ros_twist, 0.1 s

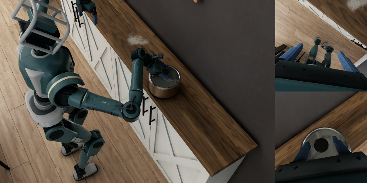R 576 -290 1071, 65 -33 -68, -45 -89 0, 70. L 362 213 1175, 0 0 -100, 34 -94 0, 110. Camera -89 -1110 2298, 30 51 -80, 86 -51 0

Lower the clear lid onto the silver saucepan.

right_twist: {linear: {x: -0.023, y: 0.015, z: 0.056}, angular: {x: 0.00, y: 0.00, z: 0.00}}
right_gripper: {position: 0.070}
left_twist: {linear: {x: 0.000, y: 0.000, z: 0.000}, angular: {x: 0.00, y: 0.00, z: 0.00}}
left_gripper: {position: 0.110}
